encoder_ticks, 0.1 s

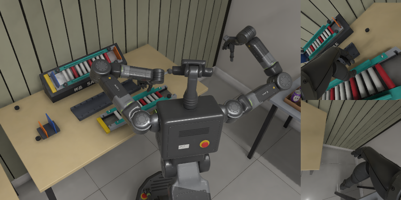R joints 120 71 -71 105 -94 94 -148, 473 -368 267, 0 0 -100, 100 0 0, 96, tips 15 -12 123, 21 106 124, 4 106 125, -13 107 122, -28 104 102. L joints 124 33 -106 131 69 -97 121, 433 126 92, 7 4 -100, -90 -42 -8, 20, tips 15 -29 125, 23 -64 125, 6 -64 126, -10 -40 66, -21 -39 60. Torso joints 185. Base. Camera -791 372 1260, 69 -15 -71, -19 -98 3
3413,2858,1235,3238,977,3123,370,96,15,-12,123,21,106,124,4,106,125,-13,107,122,-28,104,102,3454,2422,846,3542,2829,946,3425,20,15,-29,125,23,-64,125,6,-64,126,-10,-40,66,-21,-39,60,185,0,0,2048

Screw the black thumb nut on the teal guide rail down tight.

3413,2857,1235,3238,977,3122,370,96,15,-12,123,21,106,124,4,106,125,-13,107,122,-28,104,102,3449,2422,841,3543,2822,947,3428,20,15,-30,125,24,-64,125,6,-65,126,-10,-40,66,-22,-39,60,185,0,0,2048
